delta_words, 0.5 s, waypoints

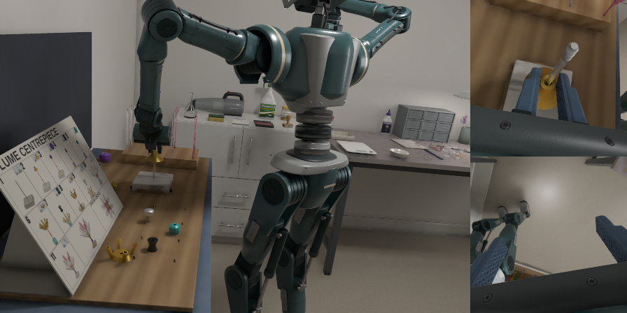R 416 46 1849, 0 100 0, 74 0 67, 110. L -224 403 1284, -2 71 71, 100 0 2, 21. Base. Camera 548, 3 30 95, 99 -11 0

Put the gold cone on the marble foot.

R right 0 L down 65 away 1 tipaway 0 close 4 B500500500
